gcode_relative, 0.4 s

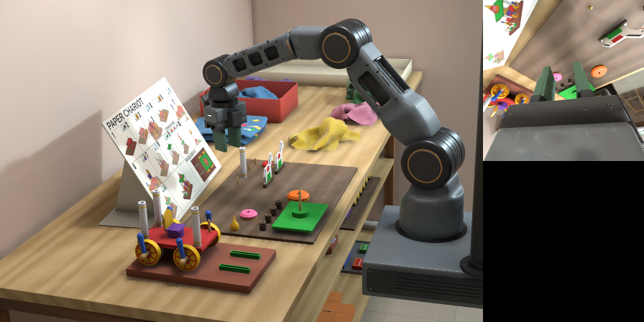R 576 -116 153, -3 0 -100, -52 -85 2, 33. Base. Camera -94 1675 815, 31 -88 -35, -95 -32 -5

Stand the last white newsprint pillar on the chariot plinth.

G91 G1 X8.0 Y-86.3 Z-15.2 A-0.3 B-0.8 C0.5 S33.3
